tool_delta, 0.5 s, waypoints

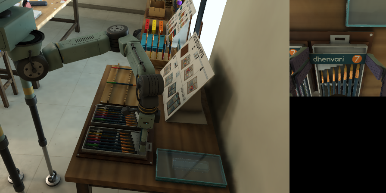R 59 664 608, 0 100 1, -6 1 -100, 106. Base. Camera 1517, 6 61 79, 100 -10 0

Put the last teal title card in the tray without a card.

R500504508499500500496 B500500500
